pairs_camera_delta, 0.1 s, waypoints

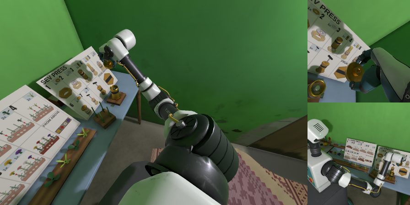R -260 -231 644, -22 38 90, -84 -54 2, 52, tips 16 12 125, 24 79 125, 6 78 125, -10 43 56, -22 42 51. Base. Head -56 47. Camera 624, 7 -65 -75

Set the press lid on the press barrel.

position x=-2 y=+26 z=+17 rotation rx=-0.3 ry=-3.1 rz=-11.0 grip=-15 thumb thumb_x=+1 thumb_y=+22 thumb_z=-3 index index_x=-1 index_y=-10 index_z=-1 middle middle_x=+0 middle_y=-11 middle_z=-3 ring ring_x=+0 ring_y=+0 ring_z=+0 little little_x=+0 little_y=+0 little_z=+0 | base forward=+0 left=+0 turn_left=+0.0
